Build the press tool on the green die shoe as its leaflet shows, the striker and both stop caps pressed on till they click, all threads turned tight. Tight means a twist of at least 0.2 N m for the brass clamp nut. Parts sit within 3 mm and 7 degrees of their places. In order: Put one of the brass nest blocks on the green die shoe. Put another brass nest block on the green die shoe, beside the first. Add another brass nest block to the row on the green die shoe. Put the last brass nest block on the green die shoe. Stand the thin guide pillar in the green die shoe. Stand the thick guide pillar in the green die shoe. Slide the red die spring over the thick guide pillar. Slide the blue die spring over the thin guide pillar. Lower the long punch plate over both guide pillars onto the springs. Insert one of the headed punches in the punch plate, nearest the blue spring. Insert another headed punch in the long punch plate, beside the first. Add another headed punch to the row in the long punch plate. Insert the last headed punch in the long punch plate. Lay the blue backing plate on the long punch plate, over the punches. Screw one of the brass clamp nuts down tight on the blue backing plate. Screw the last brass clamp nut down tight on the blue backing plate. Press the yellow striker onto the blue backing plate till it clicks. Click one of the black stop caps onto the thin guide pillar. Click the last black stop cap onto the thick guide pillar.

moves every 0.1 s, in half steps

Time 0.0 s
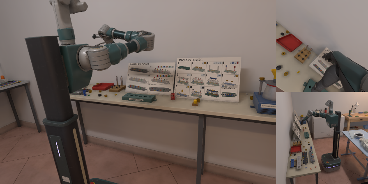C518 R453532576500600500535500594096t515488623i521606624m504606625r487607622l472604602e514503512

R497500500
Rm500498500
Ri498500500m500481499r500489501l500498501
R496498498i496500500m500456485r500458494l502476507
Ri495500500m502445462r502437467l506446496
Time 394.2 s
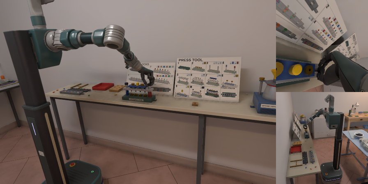C518 R516579543519595473582500558020t515528624i524562625m506563625r490543556l478542551e473494469

Rt501511497
R497498500t501513497i499496499m500493498
hold
Rm499492497
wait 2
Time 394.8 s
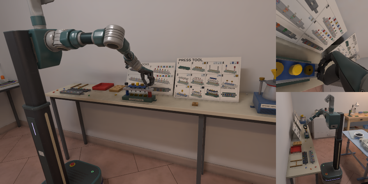C518 R516579543519595473582500558020t515528624i524562625m506563625r490543556l478542551e473494469

hold
Rt500509498i499497499m500495498
Rt500503500i500499500m500498500
Rt500499500i500501500m500501500
Rt500499500i500502500m500502500
Rt500498500i500502500m500502500
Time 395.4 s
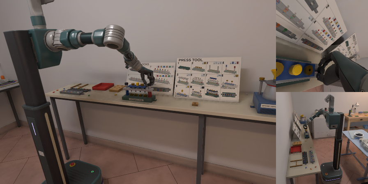C518 R516579543519595473582500558023t515526625i524564625m505565625r490543556l478542551e473494469

Rt500498500i500503500m500502500
Rt500494500i500507500m500506500r500499502l500499501
Rt500494500i500508500m500508500r500498504l500498503
Ri500507500r500499503l501498505
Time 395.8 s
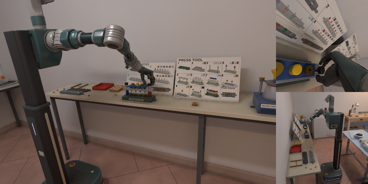C518 R516579543519595473582500558036t515521625i524571625m505572625r490541558l478541553e473494469

Rm501503500r500499506l501499503
Rl501498503
Rr500500504l501499503
Rr500500502
Rr500500502
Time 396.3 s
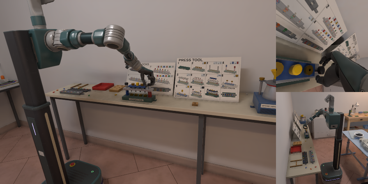C518 R516579543519595473582500558039t515520625i524574625m506573625r490541564l479539558e473494469

R498498497503500500500l500500502
R498496497505500504500
R499494496511498507500r500500501
R499490496518498514500
